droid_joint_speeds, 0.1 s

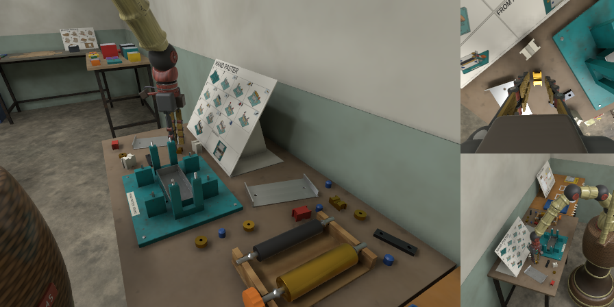R joints -61 40 26 80 0 34 72, 340 556 42, 0 0 -100, -19 -98 0, 36. Torso joints 266. Base. Camera 484 -253 433, 5 87 -49, 100 -7 -3

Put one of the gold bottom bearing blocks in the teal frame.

[0.01, 0.05, 0.02, -0.03, 0.00, -0.04, -0.01, 0.73, 0.000, 0.000, 0.000, 0.00]
